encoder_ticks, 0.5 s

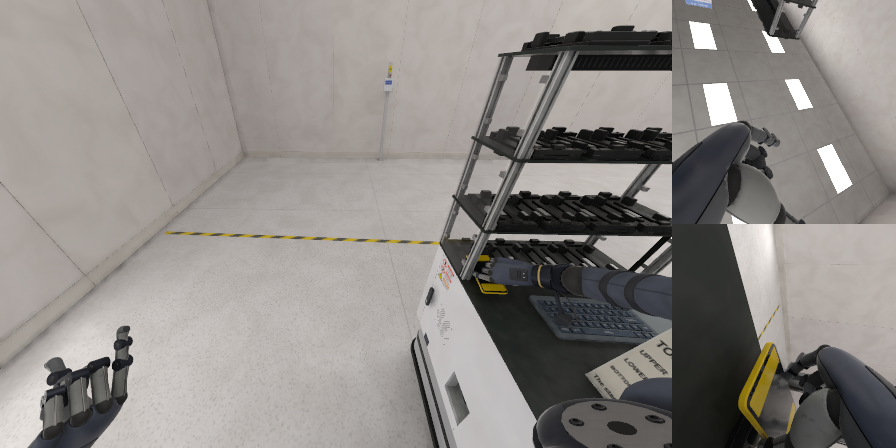R joints 39 93 -82 68 16 43 2, 444 -672 51, 70 -33 -63, 43 90 1, 48, tips 15 4 124, 17 88 126, 6 45 63, -10 43 56, -22 42 51. L joints -26 14 14 129 -24 44 -28, 405 245 270, 83 11 55, 14 91 -39, 72, tips 15 12 123, 15 -106 123, 6 -44 74, -10 -41 66, -22 -39 59. Torso joints 719. Base. Head -20 34. Camera 132 -30 598, 77 -28 -56, -34 -94 0
2493,3108,1113,2818,2234,2540,2067,48,15,4,124,17,88,126,6,45,63,-10,43,56,-22,42,51,1749,2207,2203,3513,1774,2553,1725,72,15,12,123,15,-106,123,6,-44,74,-10,-41,66,-22,-39,59,719,0,0,2048,1819,2440

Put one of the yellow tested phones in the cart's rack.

2492,3112,1106,2791,2289,2521,2045,33,15,30,122,17,64,124,6,45,63,-11,42,56,-21,42,51,1749,2208,2204,3513,1774,2553,1725,72,15,12,123,15,-106,123,6,-44,73,-10,-40,65,-21,-39,59,719,0,0,2048,1819,2440
